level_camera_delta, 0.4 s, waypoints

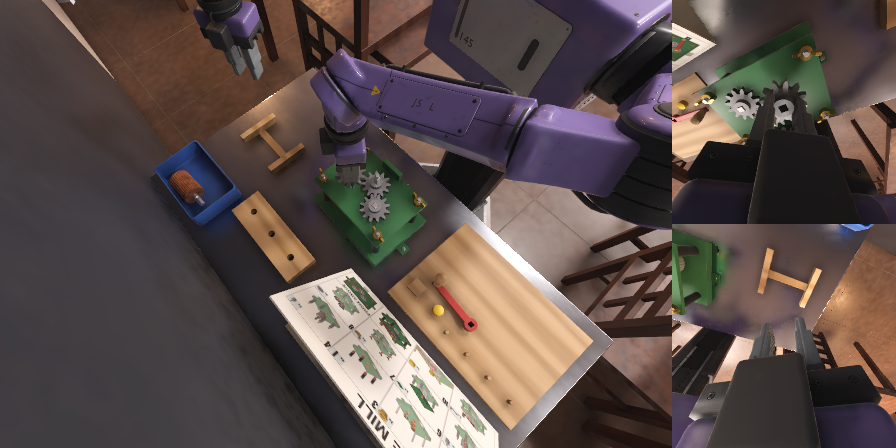R -203 475 506, 0 100 -1, -94 1 35, 28. L -8 549 319, 1 100 0, -8 0 100, 25. Base. Camera 736, -6 93 35, 100 6 0

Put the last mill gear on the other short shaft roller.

R501500499 L499513500500500501475 B500500500
